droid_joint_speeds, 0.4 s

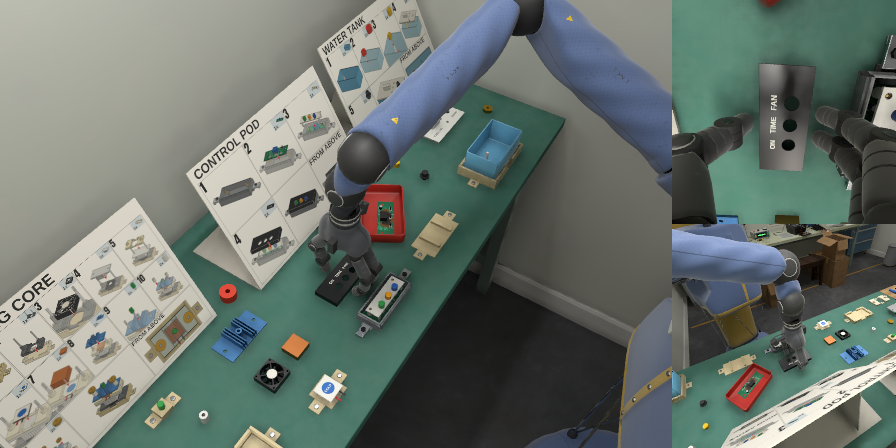R joints 117 21 -117 101 -69 21 1, 763 -42 822, 0 0 -100, -98 22 0, 68, tips 0 -46 177, 15 45 178, -15 44 178. Torso joints 469. Camera 488 703 1888, 24 -61 -75, -93 -37 0

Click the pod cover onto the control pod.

[0.00, 0.00, 0.00, 0.00, 0.00, 0.00, 0.00, 0.64, 0.000, 0.020, 0.001, 0.000, -0.016, 0.000, 0.000, -0.017, 0.000, 0.000]
